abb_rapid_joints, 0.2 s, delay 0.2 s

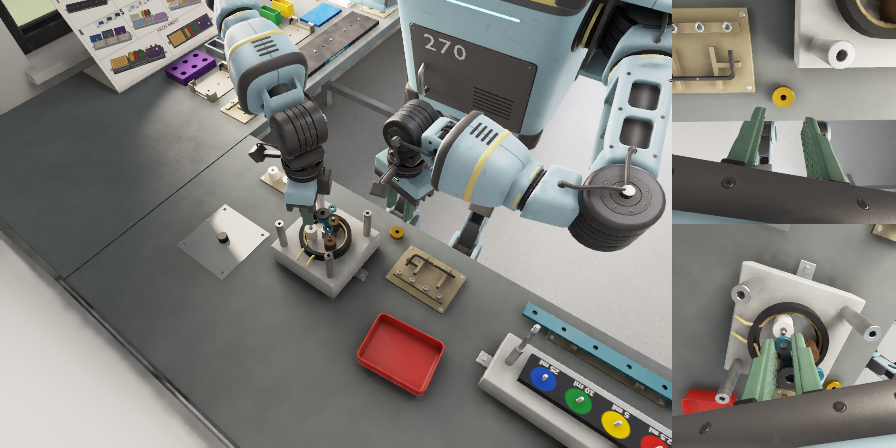R joints 122 21 -115 92 -80 69 128, 505 -94 128, 0 0 -100, -87 -48 0, 16. L joints 95 20 -89 113 74 -91 78, 371 26 96, 0 0 -100, -25 -97 0, 36. Torso joints 456. Base. Camera 872 272 781, -46 -38 -80, -60 80 -3
T_ROB_R: MoveAbsJ [121.6,21.3,-115.2,92.2,-80.0,68.9,127.9], vmax, fine, tool0;
T_ROB_R: g_MoveTo 15.8;
T_ROB_L: MoveAbsJ [94.5,19.6,-89.4,113.0,74.1,-91.2,78.5], vmax, fine, tool0;
T_ROB_L: g_MoveTo 36.3;
Set_torso [455.7];
Set_base [0.0,0.0,0.0];

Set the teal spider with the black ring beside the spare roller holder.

T_ROB_R: MoveAbsJ [125.5,31.8,-115.2,99.0,-79.6,71.5,123.7], vmax, fine, tool0;
T_ROB_R: g_MoveTo 0.0;
T_ROB_L: MoveAbsJ [97.9,13.8,-83.4,101.4,79.0,-95.8,93.9], vmax, fine, tool0;
Set_base [0.1,0.1,0.0];
